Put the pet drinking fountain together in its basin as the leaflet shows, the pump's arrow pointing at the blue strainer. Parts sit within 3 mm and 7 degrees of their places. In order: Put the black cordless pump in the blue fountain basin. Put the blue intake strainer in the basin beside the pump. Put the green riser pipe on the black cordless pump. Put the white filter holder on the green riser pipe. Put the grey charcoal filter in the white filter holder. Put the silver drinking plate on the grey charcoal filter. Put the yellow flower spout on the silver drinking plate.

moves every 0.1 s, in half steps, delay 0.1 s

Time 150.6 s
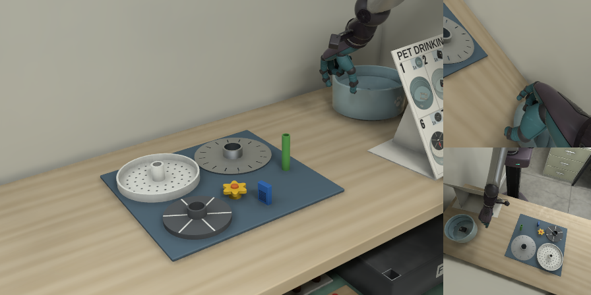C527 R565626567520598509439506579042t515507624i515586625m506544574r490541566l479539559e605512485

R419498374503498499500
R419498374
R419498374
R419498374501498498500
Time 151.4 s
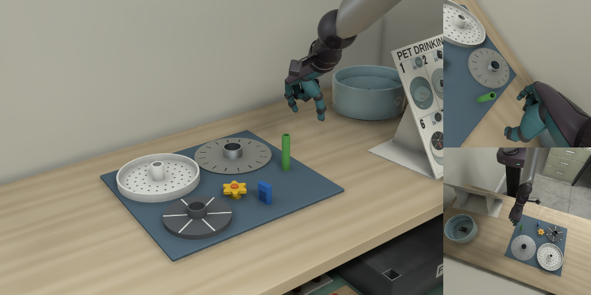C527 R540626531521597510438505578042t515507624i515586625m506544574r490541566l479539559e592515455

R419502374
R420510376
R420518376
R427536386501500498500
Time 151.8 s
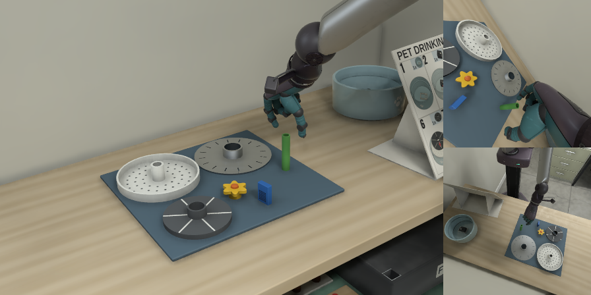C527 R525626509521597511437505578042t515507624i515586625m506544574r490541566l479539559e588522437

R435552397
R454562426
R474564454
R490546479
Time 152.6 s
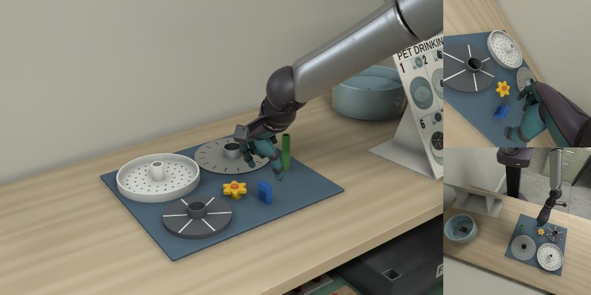C527 R514639493522597512437505578042t515507624i515586625m506544574r490541566l479539559e583534429

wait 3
R504498502
hold
hold
R503512499t500505500i500495500
R501526498
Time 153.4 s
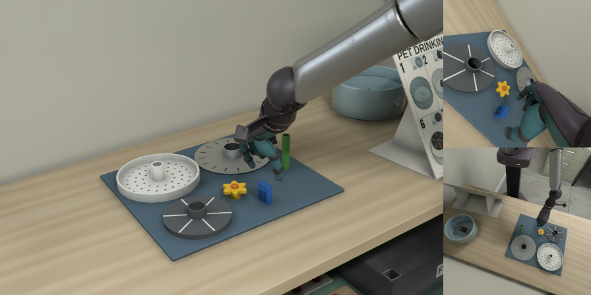C527 R514639493522597512437505577042t515507624i515586625m506544574r490541566l479539559e583535429

R501542498i500495500
R500546500499500502500t500504500i500495500
R502544501i500495500
R502534501t500503500i500495500
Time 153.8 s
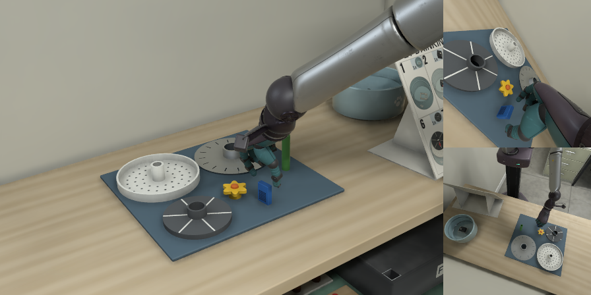C527 R514644493522597512437505577035t515512624i515580625m506544574r490541566l479539559e582538429

R503522499t500504500i500495500
Rt500504500i500495500
Rt500504500i500495500
Rt500504500i500495500
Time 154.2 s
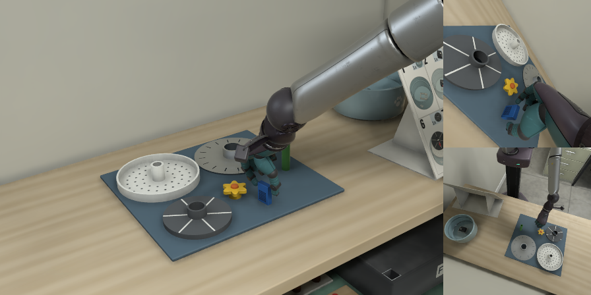C527 R514649493522597511437505577027t515517624i515574625m506544574r490541566l479539559e581541429

Rt500504500i500495500
Rt500504500i500495500
Rt500504500i500495500
Rt500504500i500495500
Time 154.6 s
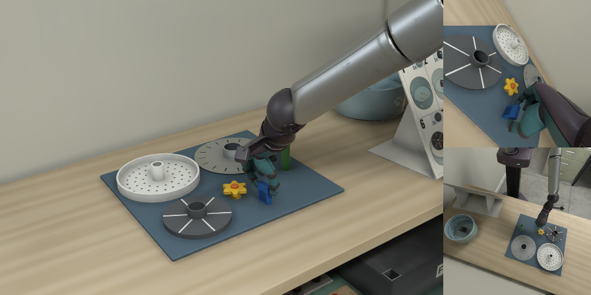C527 R514649493522597511437505577019t515521624i515568626m506544574r490541566l479539559e581541429

Rt500501500i500498500
Rt500507499i501493498m500500499r500500499
Rt501513497i502487496m500500497r500500497l500500497
Rt501518495i502483494l501500497
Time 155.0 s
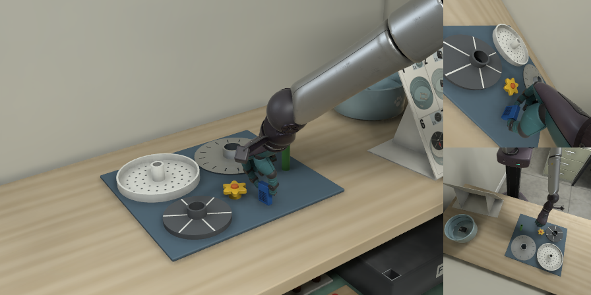C527 R514649493522597511437505577017t515523624i515565625m506544573r490540565l479539559e581541429

Ri502484495m500500497r500500497
Rt501518496i502483495m500500497r500500497l501501498
R503494499i503483495m500500497l501501498
R503476499m500500497r500500497l500500498
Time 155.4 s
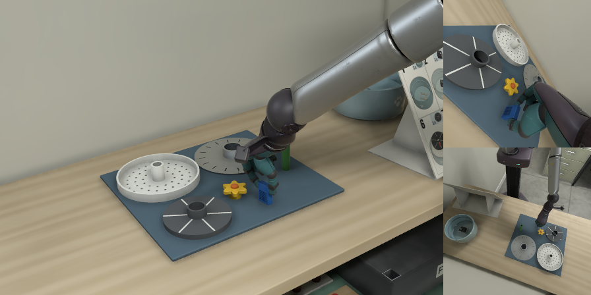C527 R514649493522597511437505577016t515524624i515565625m507544570r490540562l479540556e581541429

R505454503500498500500m500500497r500500497l500500498
R512422512
R523400527m500500497r500501497l500501498
R538392550
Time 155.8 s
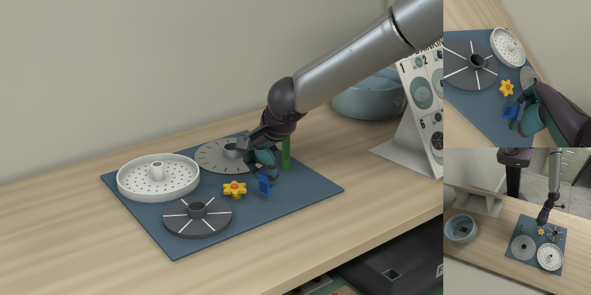C527 R515640494522597512436505577016t515524624i516565625m507544566r490540559l479540553e583534430

R553398573500502500500t502517496m500500497r500501498l500501498
R568418593
R576436609
R583456617m500501499r500501499l500501499
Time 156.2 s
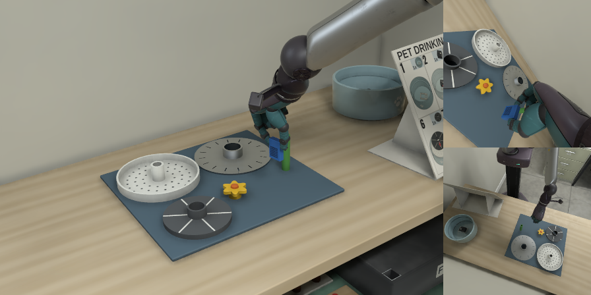C527 R524626507522597511437505577016t515524624i516565625m507544563r490541557l478541551e589521437

R586470620500502500500
R588480621
R589486622
R589488622500502500500
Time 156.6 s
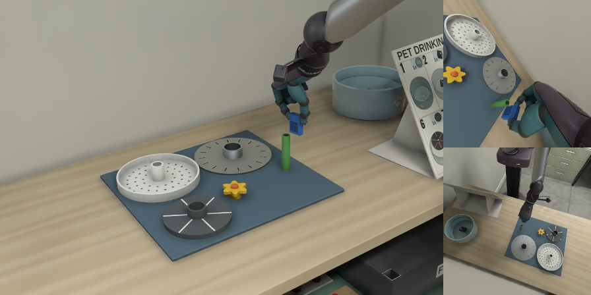C527 R537622525522597511437505578016t515524624i516565625m507545563r490542556l478542550e592515449

R589490624
R589490624500502500500
R589492624
R589490624502502501500
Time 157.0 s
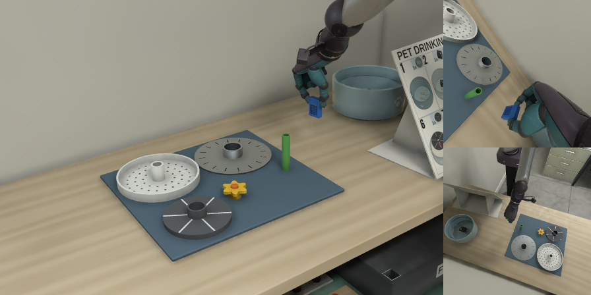C527 R548621542522597511438505578016t515524624i516565625m507545563r490542556l478542550e596512461

R589490624
R589490624502502501500
R589490624
R589490624499504502500
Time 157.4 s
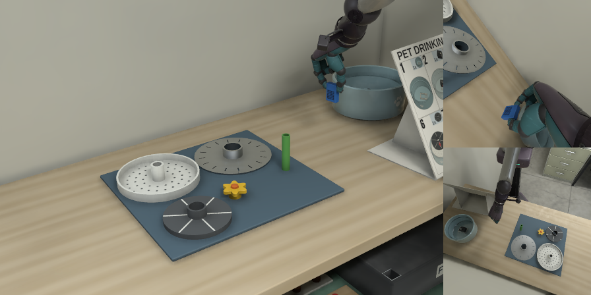C527 R563620563522597511439505579016t515524624i516565625m507545563r490542556l478542550e605509480

R589492624
R589492624
R589492624500502500500
R589492624
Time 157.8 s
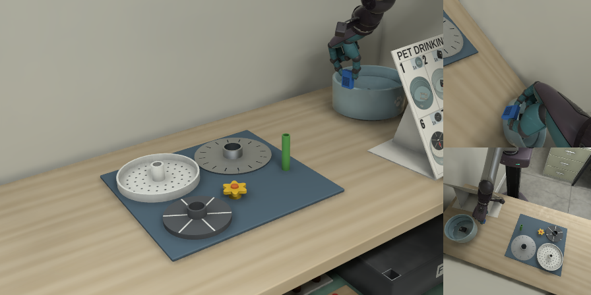C527 R575619580522597510440505580016t515524624i516565625m507545563r490542556l478542550e613510492

R589494624
R589500624502502501500
R589506624
R586522620
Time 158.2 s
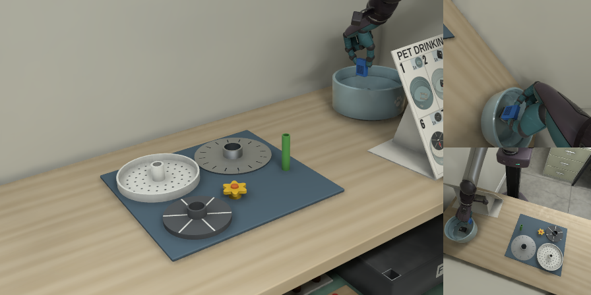C527 R590619601523597510441505580016t515524624i516565625m507545563r490542556l478542550e627515510

R582538614
R570564597
R558584577
R538590550
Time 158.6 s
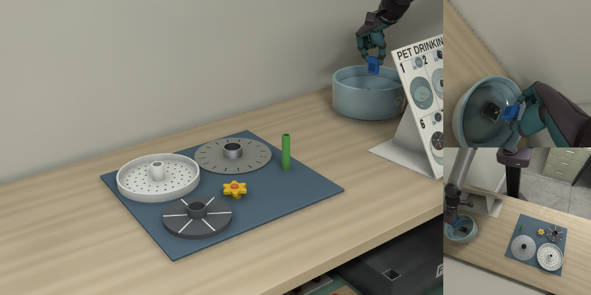C527 R602627617523597510441505581016t515524624i516565625m507545563r490542556l478542550e636527522

R521580526
R511554510
hold
R503512499500502500500
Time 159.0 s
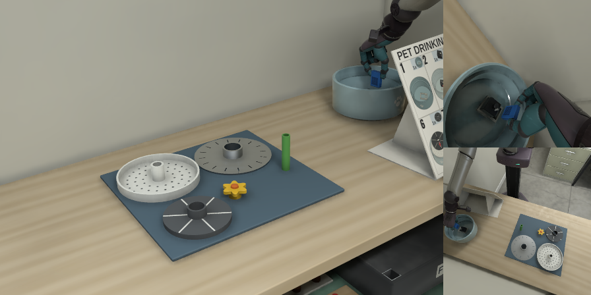C527 R604638621522597511441505581016t515524624i516565625m507545563r490542556l478542550e637536526

R501502498
hold
hold
hold
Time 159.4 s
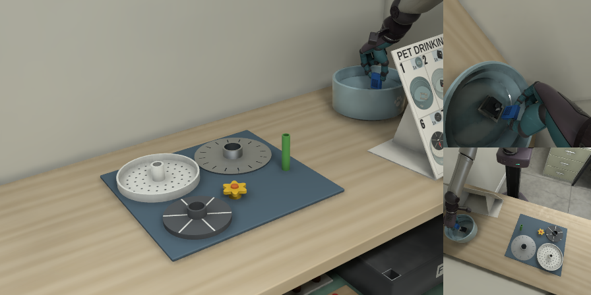C527 R604638621522597510442505581016t515524624i516565625m507545563r490542556l478542550e637536526

R501502498
R501506498500502500500
R500510500
R500512500500504500500
R499512497
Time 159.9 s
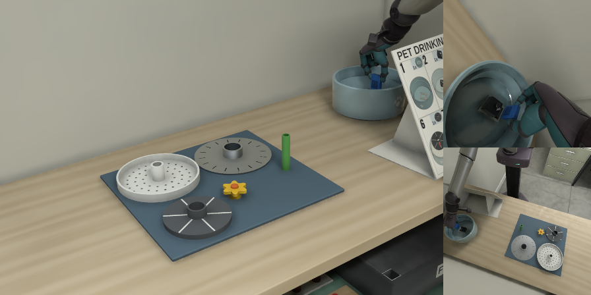C527 R604640621523597510442505582016t515524624i516565625m507545563r490542556l478542550e636537526

R499512497
R499512497
R501512498
R501512498
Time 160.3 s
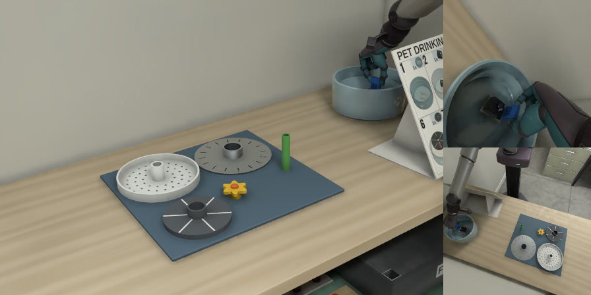C527 R604642621523597510443505582016t515524624i516565625m507545563r490542556l478542550e635539527

R501512498
R501514498
R501514498
R501512498
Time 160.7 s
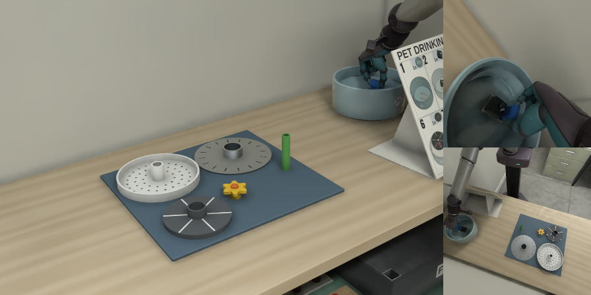C527 R604644621523597510443505582016t515524624i516565625m507545563r490542556l478542550e635540527

R501510498
R501508498
R501508498
hold
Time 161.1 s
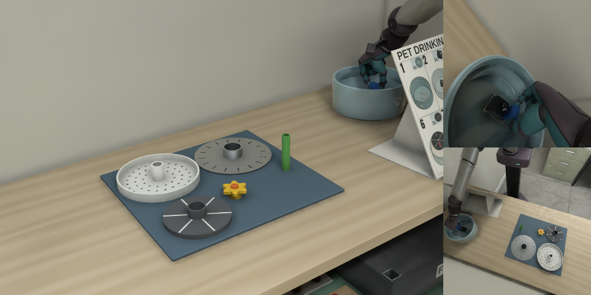C527 R604646621523597510443505582016t515524624i516565625m507545563r490542556l478542550e635541527

R501504498t503518496r499501500
R501502498
R502504496
R502506496
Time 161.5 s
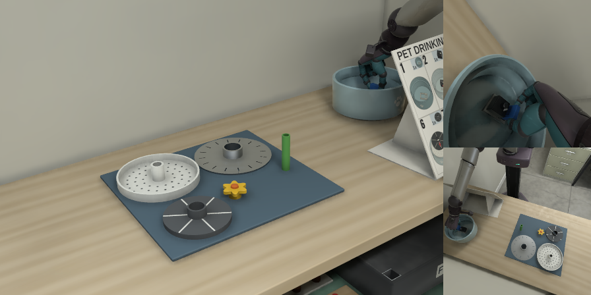C527 R604646621523597510443505582016t516524624i516565625m507545563r490543556l478542550e635542528

R502512496
R501514498
R500514500
R501508498
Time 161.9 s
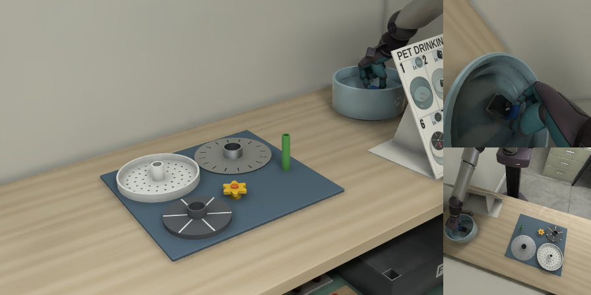C527 R604648621523597509443505582016t516524624i515565625m507545563r490543556l478542550e634543528

R501506498
hold
hold
hold
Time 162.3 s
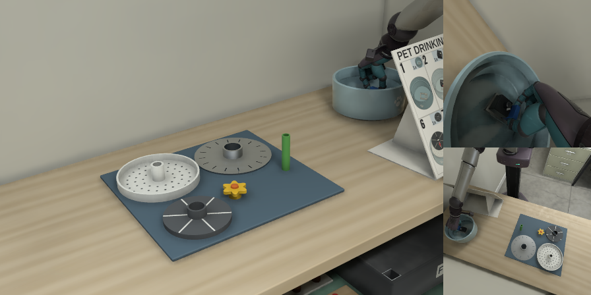C527 R604649621523597510443505582016t516524625i515565625m507545563r490543556l478542550e634544528

R501500498t501509498i501491498
Rt500501500i500501500
Rt500498500i500502500
Rt500496500i500504500
Rt500496500i500504500
hold
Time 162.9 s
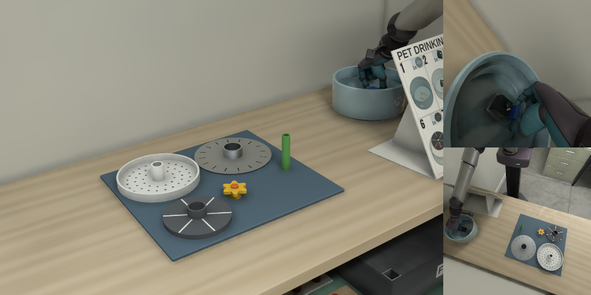C527 R604649621523597510443505582022t516520625i515569626m507545563r490543556l478542550e634544528

Rt500501500i500504500m500499505r500500503l500499501
Rm500498507r500499504l501498505
Rm500499509r501497505l500498504
Rr500498505l501498506
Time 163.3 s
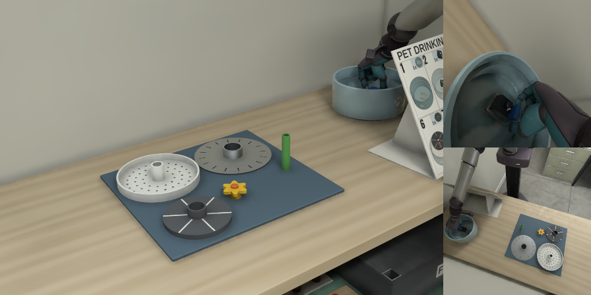C527 R604649621523597510443505582023t516520625i515573626m507543568r490542559l478540553e634544528

Rt499500500m500500504r500500504
Rt499500500m500500502r500501503l501500504
Rr500500502l500500502
R500498496m500500501l500500502
Rr500499501
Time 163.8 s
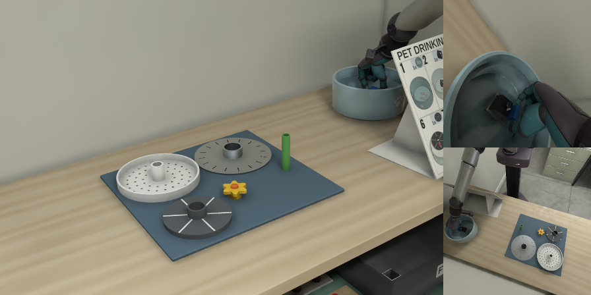C527 R604649621523597510443505582023t515520625i515573626m507543573r490541565l479539559e634544528

hold
Rr500500501
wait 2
R501476498t500493500i500507500
R499452497
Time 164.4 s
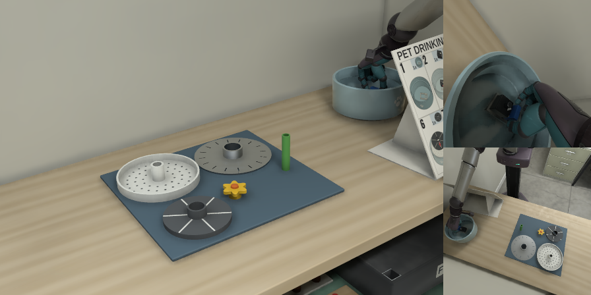C527 R604649621523597510443505582023t515520625i515573626m507543574r490540566l478539560e634544528

R495420488503494499500
R488398474504490497500
R476390453504480495500
R465390431505474494500
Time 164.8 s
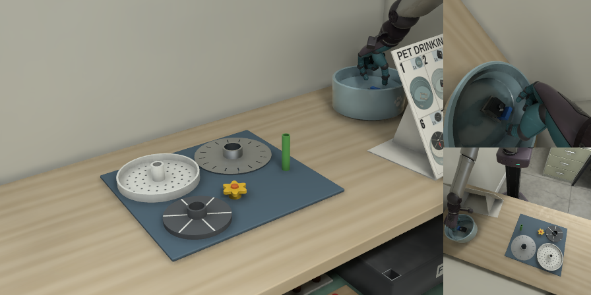C527 R603638619523597512441504580033t515514625i515580626m507543574r490540566l478539560e635536526

R453402410507466495500
R445414395510462494500
R439432383510458494500
R436444377511456492500
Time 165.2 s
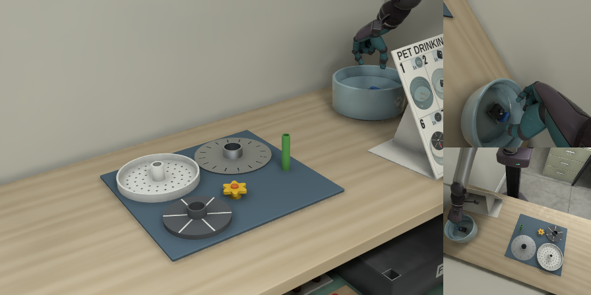C527 R596623606523595520428503569033t515514625i515580626m507543574r490540566l478539560e636520517

R433456373512456495500
R434464372512456495500
R433468369513454495500
R435470370513454495500
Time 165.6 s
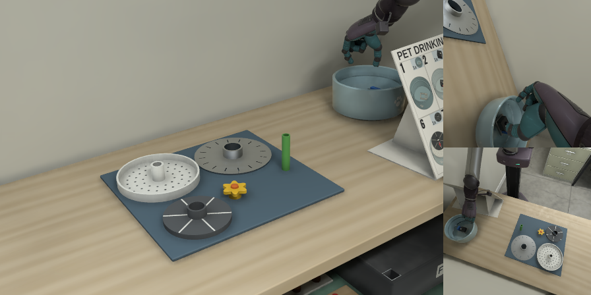C527 R583615585520592533412502548033t515514625i515580626m507543574r490540566l478539560e636506505

R435472370513456497500
R435476370512456499500
R433482369512460499500
R433492369511462501500
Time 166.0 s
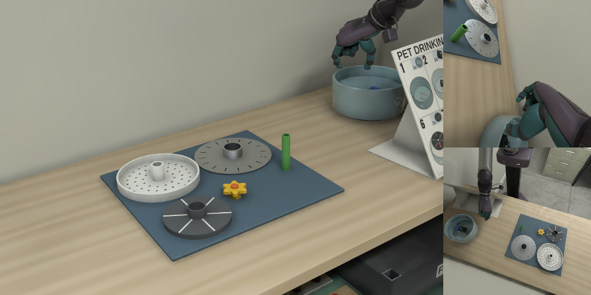C527 R574612569514590542404501529033t515514625i515580626m507543574r490540566l478539560e636500498

R436510377509470500500
R445530390506478501500
R461546421504486500500
R477554451
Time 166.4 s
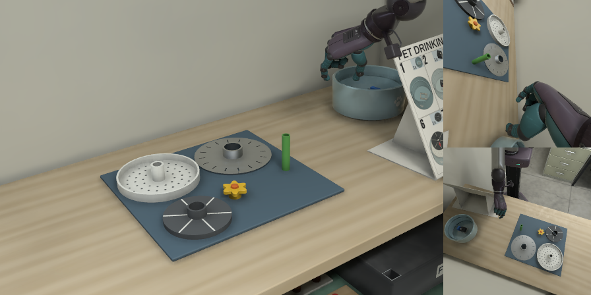C527 R562615549506587548401500513033t515514625i515580626m507543574r490540566l478539560e627498488

R492542476
R498526490
hold
hold
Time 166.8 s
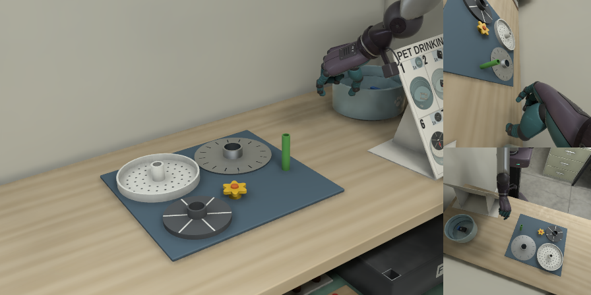C527 R561620546506587549401500511033t515514625i515580626m507543574r490540566l478539560e622500488

hold
hold
B501504500
B502516500
R501498498 B504531500
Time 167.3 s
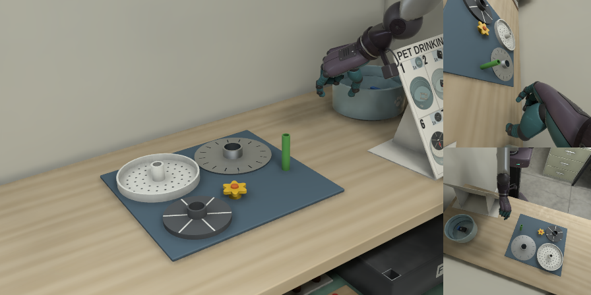C527 R560620546505587549401500511033t515514625i515580626m507543574r490540566l478539560e620500486

B506545500
B507554500
B507558500
B507554500
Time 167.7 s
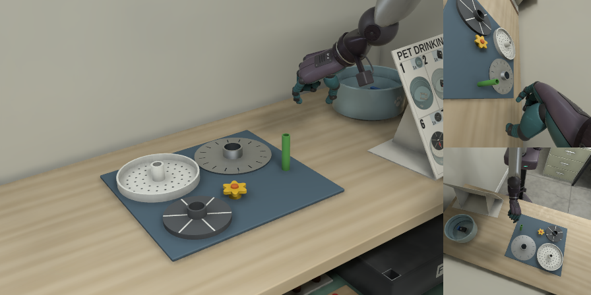C527 R541620534505587549401500511033t515514625i515580626m507543574r490540566l478539560e602500475

B506545500
B504531500
B502515500
hold
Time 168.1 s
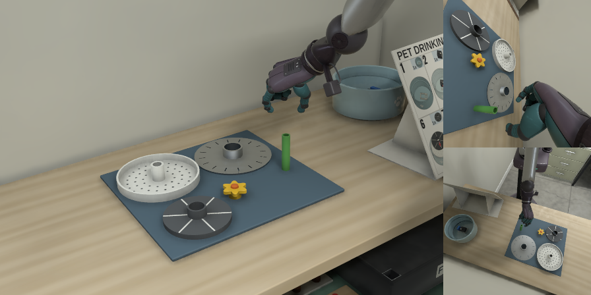C527 R528620526506587549401500511033t515514625i515580626m507543574r490540566l478539560e591500469

hold
hold
hold
hold
